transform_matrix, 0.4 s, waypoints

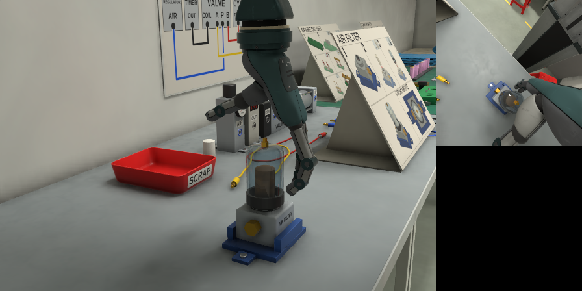R 360 106 128, 58 15 -80, -77 -20 -60, 96, tips 17 -21 118, 21 127 111, 4 127 112. Camera -24 538 297, 68 -68 -27, -71 -70 -3
matrix: 0.252 -0.774 0.581 0.360 -0.968 -0.202 0.151 0.106 0.000 -0.600 -0.800 0.128; gripper: 0.096; thumb: 0.017 -0.021 0.118; index: 0.021 0.127 0.111; middle: 0.004 0.127 0.112

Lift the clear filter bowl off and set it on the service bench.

matrix: 0.242 -0.775 0.584 0.357 -0.970 -0.193 0.145 0.104 0.000 -0.601 -0.799 0.128; thumb: 0.015 -0.033 0.110; index: 0.021 0.121 0.114; middle: 0.004 0.124 0.114
